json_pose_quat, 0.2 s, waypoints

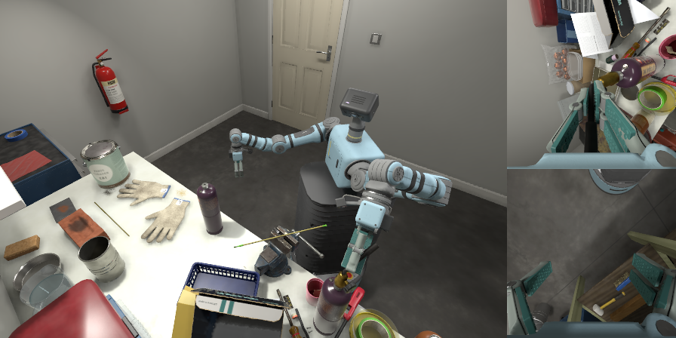R 552 -212 858, 0 0 -100, 0 100 0, 120. L 290 630 1248, 45 62 -65, -41 -50 -76, 8. Camera 525 920 1808, -4 -76 -64, -100 8 -4
{"right": {"position": [0.552, -0.212, 0.858], "rotation": [0.000, 0.000, -1.000, 0.001], "gripper": 0.120}, "left": {"position": [0.290, 0.630, 1.248], "rotation": [0.402, -0.857, 0.298, -0.122], "gripper": 0.008}}

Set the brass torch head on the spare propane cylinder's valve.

{"right": {"rotation": [0.000, 0.000, -1.000, 0.000]}, "left": {"position": [0.290, 0.629, 1.253], "rotation": [0.404, -0.856, 0.298, -0.123], "gripper": 0.000}}
